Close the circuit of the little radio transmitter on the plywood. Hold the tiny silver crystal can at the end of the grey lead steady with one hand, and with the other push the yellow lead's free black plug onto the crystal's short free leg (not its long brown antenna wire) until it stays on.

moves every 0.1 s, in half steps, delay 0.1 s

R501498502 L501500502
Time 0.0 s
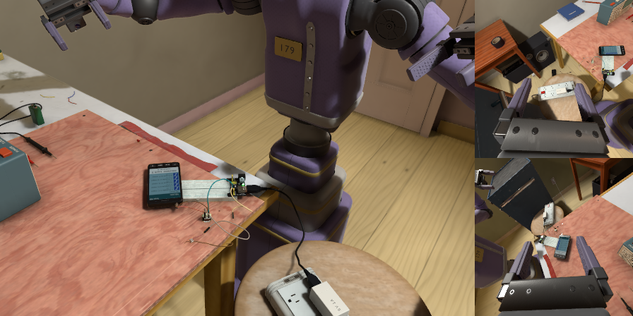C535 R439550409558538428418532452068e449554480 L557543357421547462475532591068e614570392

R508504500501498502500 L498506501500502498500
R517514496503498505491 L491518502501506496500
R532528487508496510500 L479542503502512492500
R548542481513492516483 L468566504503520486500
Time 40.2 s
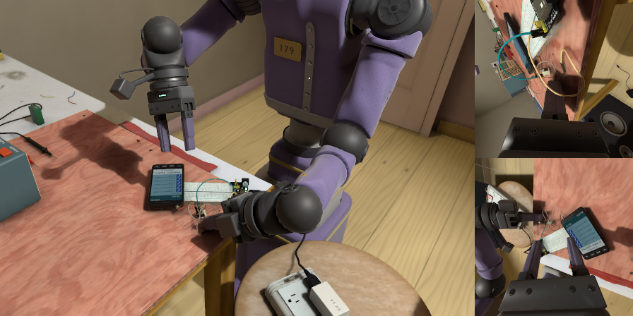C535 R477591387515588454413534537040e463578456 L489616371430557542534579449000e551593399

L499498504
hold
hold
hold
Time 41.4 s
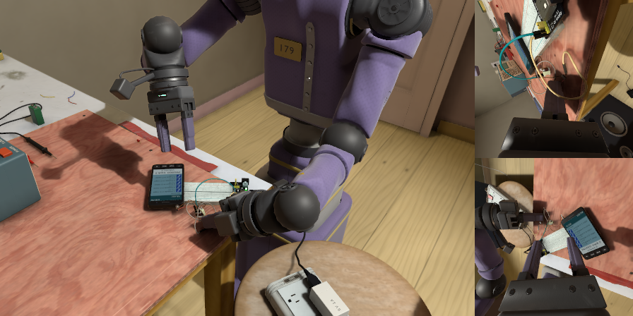C535 R477591387515588454413534537040e463578456 L489616371430557542534579449000e551593400

L515496491
L518494486
L520494485502500500500
L523492483501500502500
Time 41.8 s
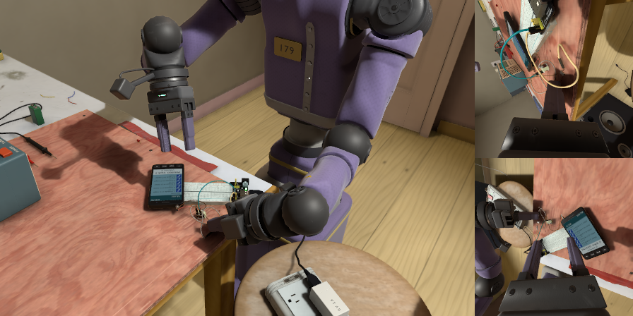C535 R477591387515588454413534537040e463578456 L492616368430557543534579449000e553593397

L526486478503500505500
L530478472506500510500
L535474470506500510500
L540472465502500507500
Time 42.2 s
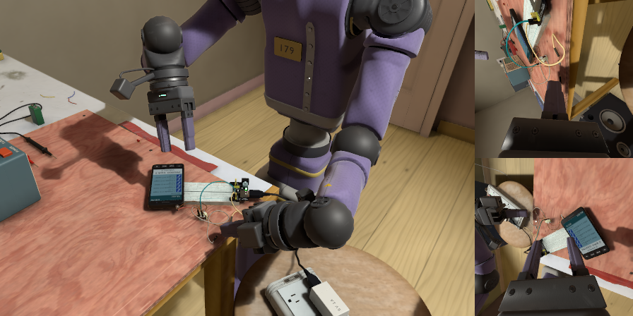C535 R477591387515588454413534537040e463578456 L499612361427551544529583452000e556591392

L545470462501500502500
L550468459502500500523
L550466459
L545466462500500500530
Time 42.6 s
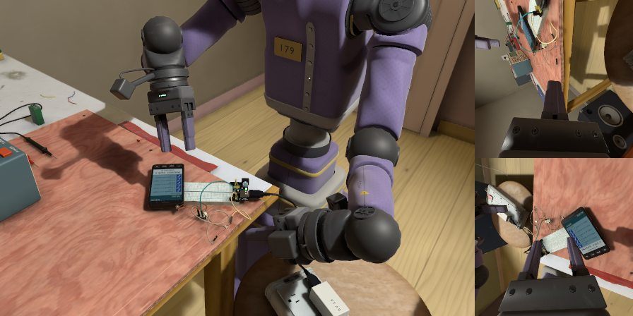C535 R477591387515588454413534537040e463578456 L509605352426550545528584453012e560587384

L532474473
L520484485
L510492494
hold
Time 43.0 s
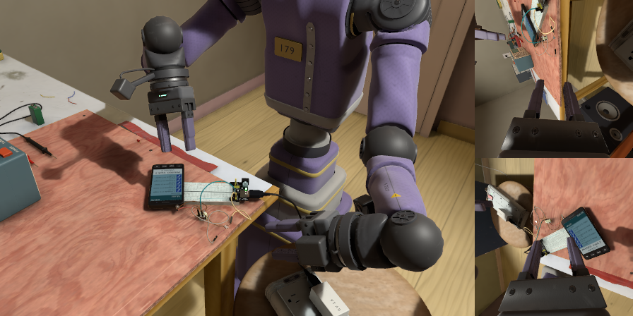C535 R477591387515588454413534537040e463578456 L514601347426550545528584453030e563583380

hold
L501498504
hold
hold
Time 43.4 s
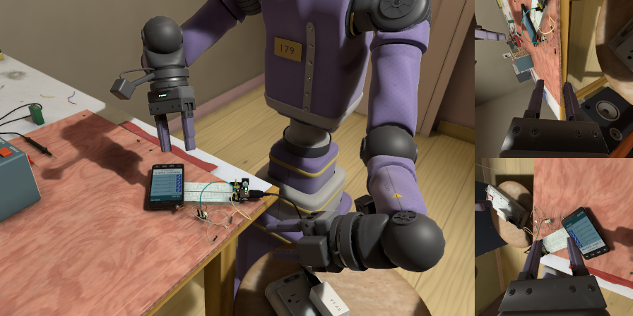C535 R477591387515588454413534537040e463578456 L514601347426550545528584453030e563583380

hold
hold
hold
hold
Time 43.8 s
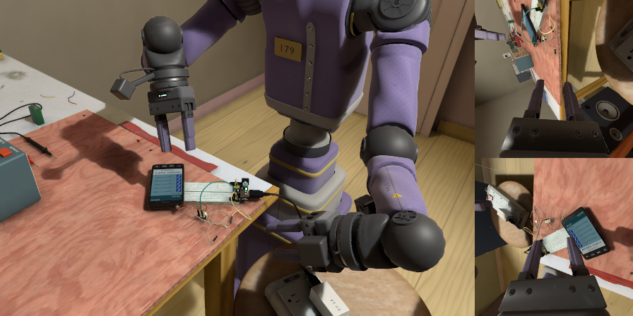C535 R477591387515588454413534537040e463578456 L514601347426550545528584453030e563583380

done
